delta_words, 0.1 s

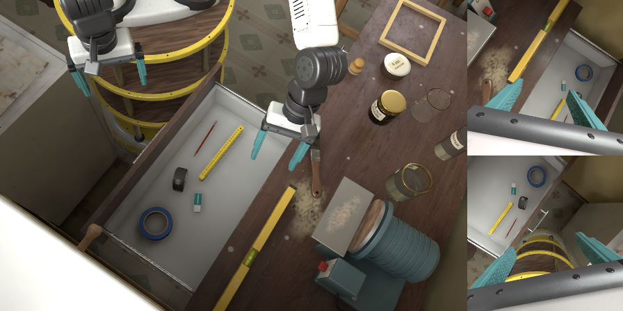R -184 716 441, 0 100 0, -95 0 -30, 110. L 179 793 309, -15 93 -35, -97 -7 24, 82. Camera 1201, 10 93 37, 99 -11 0

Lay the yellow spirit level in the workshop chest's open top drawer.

R right 0 L right 9 down 24 near 48 tipnear 6 cw 6 tipleft 1 close 6
